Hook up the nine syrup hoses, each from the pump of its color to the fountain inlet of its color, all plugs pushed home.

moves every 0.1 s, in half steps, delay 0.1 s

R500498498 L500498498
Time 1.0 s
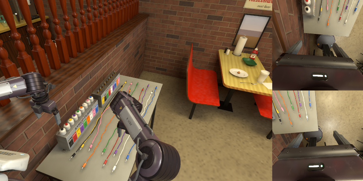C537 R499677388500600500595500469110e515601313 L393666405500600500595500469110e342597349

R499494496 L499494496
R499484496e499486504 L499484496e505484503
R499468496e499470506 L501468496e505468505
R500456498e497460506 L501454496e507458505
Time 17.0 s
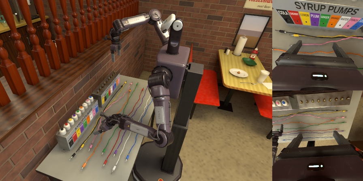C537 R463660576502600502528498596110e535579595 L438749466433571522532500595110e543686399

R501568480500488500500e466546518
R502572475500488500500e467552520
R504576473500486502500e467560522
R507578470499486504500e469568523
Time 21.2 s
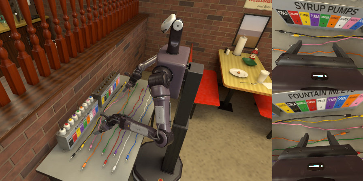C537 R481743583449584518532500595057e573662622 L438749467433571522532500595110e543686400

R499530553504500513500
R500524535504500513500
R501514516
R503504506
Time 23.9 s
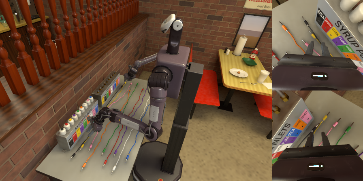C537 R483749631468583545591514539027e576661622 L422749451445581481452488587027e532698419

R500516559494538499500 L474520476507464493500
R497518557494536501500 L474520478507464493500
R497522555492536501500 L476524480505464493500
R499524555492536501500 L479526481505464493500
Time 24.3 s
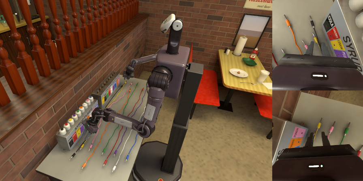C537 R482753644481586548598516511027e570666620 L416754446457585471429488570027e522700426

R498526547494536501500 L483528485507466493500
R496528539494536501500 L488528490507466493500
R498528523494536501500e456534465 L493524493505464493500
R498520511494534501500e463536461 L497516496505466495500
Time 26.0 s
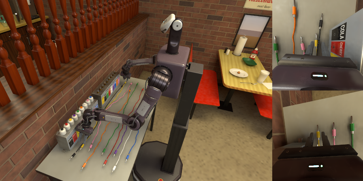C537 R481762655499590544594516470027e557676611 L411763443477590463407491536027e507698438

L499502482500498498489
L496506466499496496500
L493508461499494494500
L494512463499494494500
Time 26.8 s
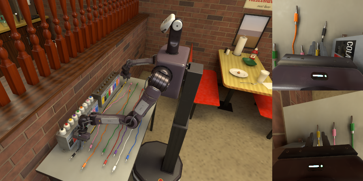C537 R481762655499590545594516470027e557676611 L410769433486591460404498529016e502696440

L502518498500498498500
L504512499
L510504498
L519504495
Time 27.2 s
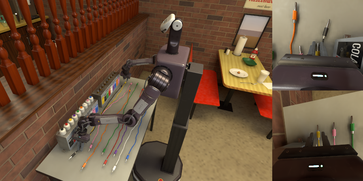C537 R481762655499590544594516470027e557676611 L409772433488591459404499528016e500695442

L527502491
L531502489
L529502489
L523500492500500498505
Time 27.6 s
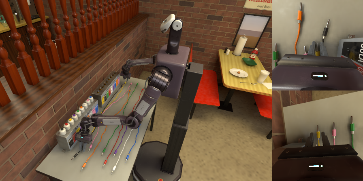C537 R481762655499590544594516470027e557676611 L414772432487590459404499528016e504697440

L513490496
L502476500500498498511
L499470508500492500500
L501470518500488500500
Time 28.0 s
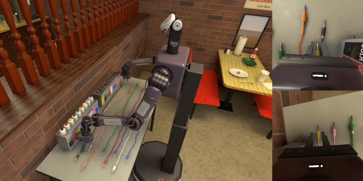C537 R481762655499590545594516470027e557676611 L416769432489590459404500527027e506698438

L502474526500486500500
L501480532500486500500
L504484534500486500500
L503484530500486500500
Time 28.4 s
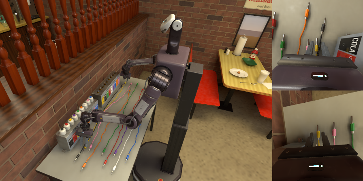C537 R481762655499590544594516470027e557676611 L416764438493590458401500516027e503696439

L503488516
L503494504
hold
hold
R501508496500502500500 L503504481502500500496
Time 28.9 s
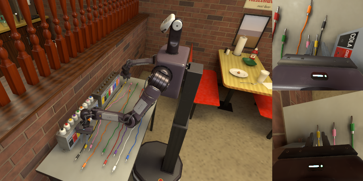C537 R481762655499590544594516470027e557676611 L416762442495590458401500511027e500695440

R499518494 L504508463502502500500
R497522492 L507510456
R497522494 L507512456500504500500
R499522496500502500500 L506522464
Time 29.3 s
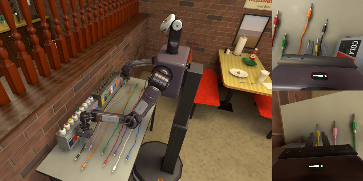C537 R480766654499590544594516469027e555677609 L417764435495591458401500512027e503696438

R498522498 L504530475500502500500
R498520500 L502530488500502500500e499500506
R500516498 L501526494500504500500e497500507
R502510498 L503520495e495498509
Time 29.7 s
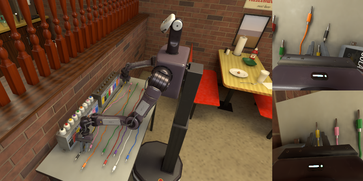C537 R479771654500590544594516468027e552678607 L417770430494591459401500514023e504697439

R502506500 L502514500
R504504499499500492500 L499508504
R508504497495500483500 L494508513500500500500
R510504496494500479500 L494508527
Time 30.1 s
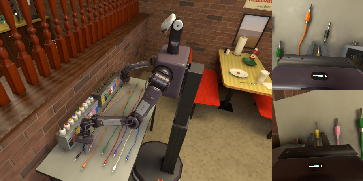C537 R479773654502590544594514468027e549678606 L417772430493591458401500515023e504697440

R511504494495500481500 L501508540
R509502494496500488500 L507508545
L512508547
R508500497 L512508537
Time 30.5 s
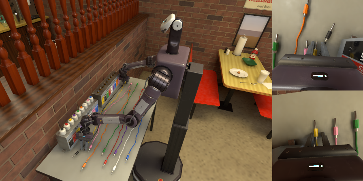C537 R480774654513590541595500468027e541677602 L416773436492590458401499515023e502696442

L512510524
hold
hold
R504500499500502500473 L507510507501502496477
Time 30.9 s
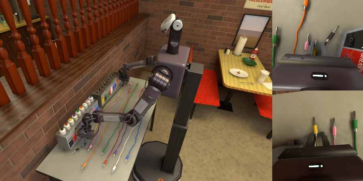C537 R481774654513591540595500468027e541677603 L416773441492590458401498515023e502696444

hold
R504500499500500500500
hold
R502500500 L512510500
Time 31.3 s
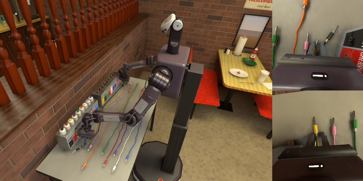C537 R481774654514591540595500467017e541677602 L416773442491590458401498515011e502696445

hold
R504490497500498500500 L512506498501502496500
R501474494500494500500 L512500500501506496500
R497454480500486502500 L512492500499516496500
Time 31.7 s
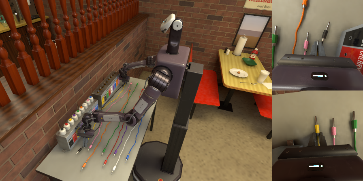C537 R481773654514591540595500468013e542677603 L416772442491590458401498516005e502697444

R495442460500474500500 L508482499500528498500
R494442440500468500500e536498520 L504470497502534500500
R488448425500468500500 L504466497500536500500
R484458415500468500500 L504468499500538500500
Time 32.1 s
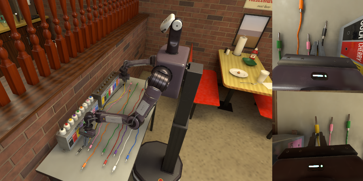C537 R480762646506591542599500485013e552677608 L417769442485591461406500534005e508699439

R481466412500466500500 L504470501500538500500
R481474412500466500500 L505470503500536500500
R483480408500468498500 L507468503500536500500
R483484408500468498500 L507470505500536500500
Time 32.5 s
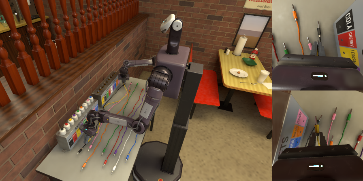C537 R475755627495590542599500511013e556679608 L418762443475591466420500559005e515700432

R481486408500466500500 L507470507500536500500
R479488408498466500500 L510472509500536500500
R479492408498468500500 L514472510500536500500
R479494408500468500500 L514476514500536500500
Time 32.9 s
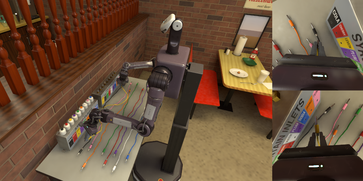C537 R471752607485591539593500536013e555682605 L419755444466590474439500579005e523701429

R478496406500466500500 L513482520500536500500
R478500406500466500500 L512492524500536500500
R477502411500468502500 L510502525500536500500
R475504411498468502500 L504512524502536500500
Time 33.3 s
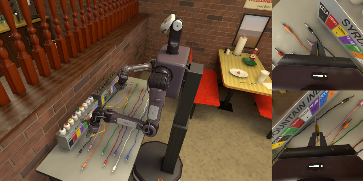C537 R465751586476591535581499558013e551684601 L422752449460590484463500593005e531702430

R475506409498466500500e465494485 L499520520500536500500
R473512409500466500500e459492483 L495524517500536500500
R471516413500468500500e456492479 L490526512500536500500
R469520420498466500500e456490479 L489524510500538500500
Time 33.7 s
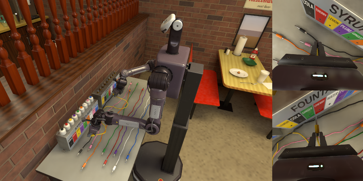C537 R459753567467591527564500577013e544684597 L422756453458591496490500600005e534703436

R466526431498466500500e456486481 L489520508500538500500e479500510
R469530448500466500500 L491518508502536500500
R475528472500468502500 L492512503502536500500
R484520490498474502500 L498506502500528500500
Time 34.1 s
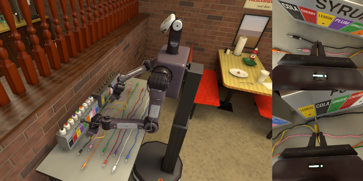C537 R451759551462591518542500591013e535681593 L419761455458591508519500598005e531704439

L500500502
hold
hold
hold
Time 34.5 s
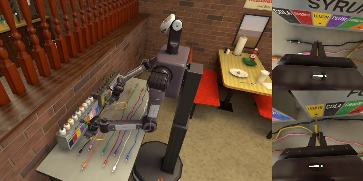C537 R449762550460591513531500595013e534679594 L418762455460591513531500595005e529704439

L502498500
hold
R503500504 L502496502500502500500
hold
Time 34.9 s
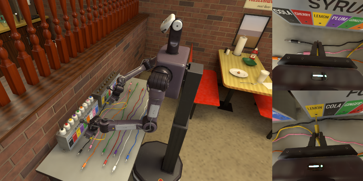C537 R449762550460591513531500595013e534679594 L418762455460591513531500595005e529704439

hold
hold
hold
L506488489500482500500
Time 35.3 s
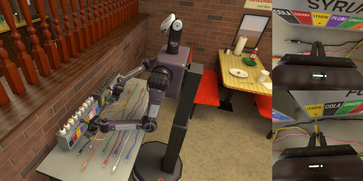C537 R449762551460591513531500595013e534679594 L418762455460591514531500595005e529704439

L508480472500466500500
L505482455500462500500
L498488441500462500500
L495496434498462500500
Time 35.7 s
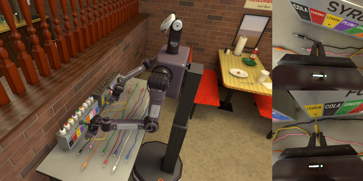C537 R449762551460591513532500595013e534679594 L419759448458591504508499600005e531704439

L491502435498462500500
L492506437500462500500
L489506435500460500500
L490510437500460500500
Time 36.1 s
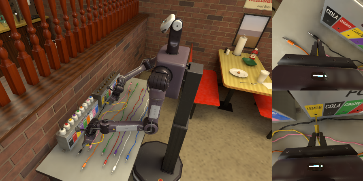C537 R449762551460591513532500595013e534679594 L416760434459591491479500598005e530703436

L488512439498462500500
L488516439498462500500
L488520441500462500500
L487524443500462500500
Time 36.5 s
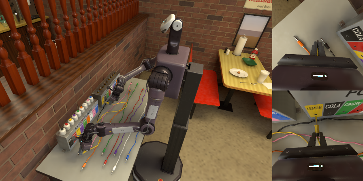C537 R449762551460591513532500595013e534679594 L413764420463591479451500587005e525702433

L485528448498462500500
L489528459498462502500
L492526475500464502500
L496520487500478500500
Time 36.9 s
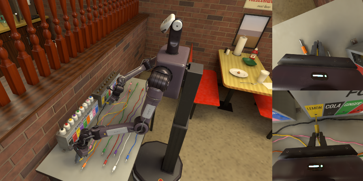C537 R449762550460591513532500595013e534679594 L410771409471591470428500569005e515700433

L499512494500494500522
L502506498
hold
hold
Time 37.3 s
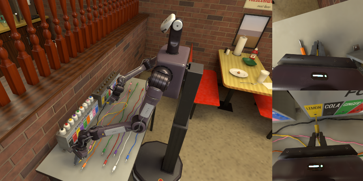C537 R449762551459590513532501595013e534679594 L409773408472591468423499564005e511699434

hold
R502498500
L504496501
L507480503
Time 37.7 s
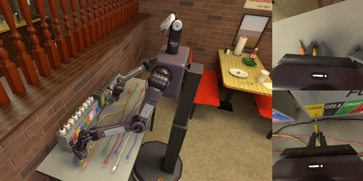C537 R449762550460591513531500595013e534679594 L409774408473591468424500565027e511699434

L508464509
L512460514
L517464519
L520468523
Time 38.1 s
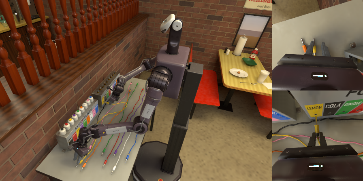C537 R449762550460591513532500595013e534679594 L411767410473591468424500565027e514700433

L522474523
L515484516
hold
hold
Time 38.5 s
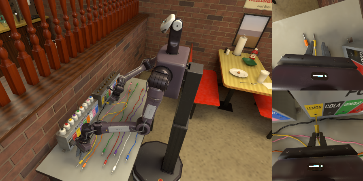C537 R449762551460591513532500595013e534679594 L414763414472591468424500565027e519701432

hold
L509518494500490500500
L519536491500480500500
L515540493500478500500
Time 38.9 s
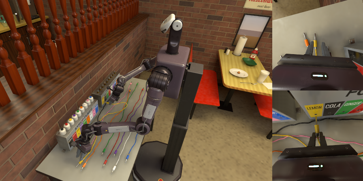C537 R449762550460591513532500595013e534679594 L415766413475591467420500561027e518701432

L508534499498480500500
L504526501498488500500
L502516502500496500500
hold
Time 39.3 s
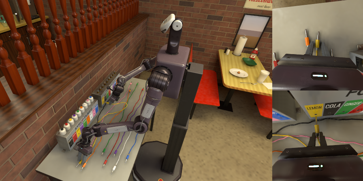C537 R449762551460591513532500595013e534679594 L416773412479591463414500551027e515700434

L504500501
L502500500500500500473
hold
hold
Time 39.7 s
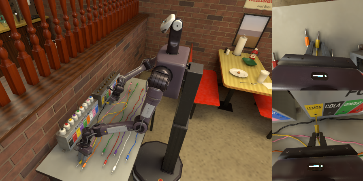C537 R449762551460591513532500595013e534679594 L416774412479591464414500551027e515700435

hold
L504500499
hold
L504492501500502500500
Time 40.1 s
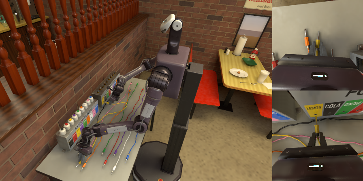C537 R449762551460591513532500595013e534679594 L416774412479591464414500551013e514700435

L504480501500508500500
L503464504500518500500
L504452510500528500500
L507444519500534500500
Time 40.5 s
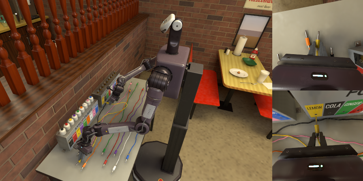C537 R449762550460591513531500595013e534679594 L417768413476591466419500559013e517701433

L511442529500538500500
L512448538500538502500
L514456546500538500500
L513462553500538500500
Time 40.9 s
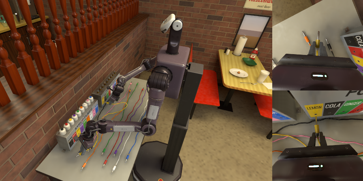C537 R449762551460591513532500595013e534679594 L419757419466591474439500579013e527702432

L514470559500538500500
L514480562500538500500
L513488565500538500500
L511496565500536500500e512502514
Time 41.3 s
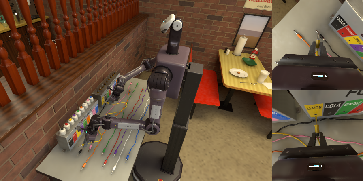C537 R449762551460591513532500595013e534679594 L421752432461591485465500594013e533703435

L509504565500536500500e509502515
L505512564502538500500e503504518
L500520563502538500500e495504519
L493528554500538500500
